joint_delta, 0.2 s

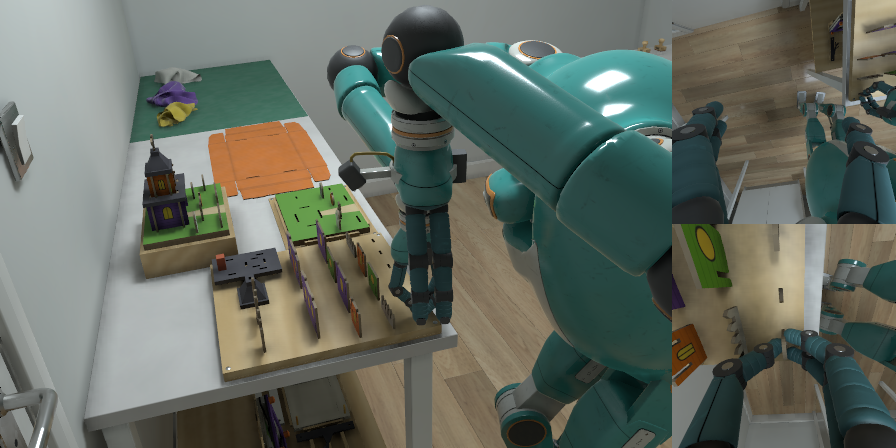R joints 115 30 -91 120 -92 73 100, 305 38 26, 0 1 -100, -97 -24 0, 0, tips 0 -8 145, 12 8 147, -12 9 146. L joints 91 101 -34 127 -57 107 -32, 329 308 272, 0 0 -100, 0 -100 0, 126, tips 0 75 145, 12 -74 147, -12 -74 147. Torso joints 426. Base. Camera 392 857 631, 4 -88 -48, -100 -1 -7

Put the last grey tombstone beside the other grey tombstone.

R503502504502505502499501t500509496i500493497m500493497 B500500500
